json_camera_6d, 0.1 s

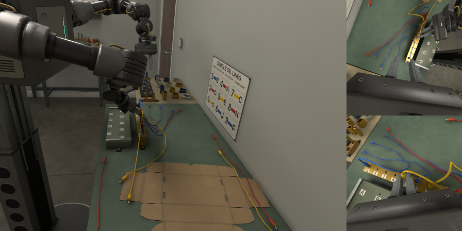R -170 -12 1116, 47 47 75, 66 38 -65, 10. L -137 -255 1192, 7 99 7, -93 9 -36, 27. Base. Camera 1496, 9 -89 -44
{"right": {"position": [-0.170, -0.012, 1.116], "rotation": [0.589, -0.798, 0.128, 0.659, 0.383, -0.647], "gripper": 0.010}, "left": {"position": [-0.137, -0.255, 1.192], "rotation": [0.362, 0.040, -0.931, -0.929, 0.093, -0.357], "gripper": 0.027}, "base": [0.000, 0.000, 0.000]}

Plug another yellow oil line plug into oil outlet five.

{"right": {"position": [-0.171, -0.007, 1.118], "rotation": [0.589, -0.798, 0.129, 0.660, 0.383, -0.647], "gripper": 0.000}, "left": {"position": [-0.138, -0.255, 1.193], "rotation": [0.362, 0.039, -0.931, -0.929, 0.093, -0.357], "gripper": 0.027}, "base": [0.000, 0.000, 0.000]}
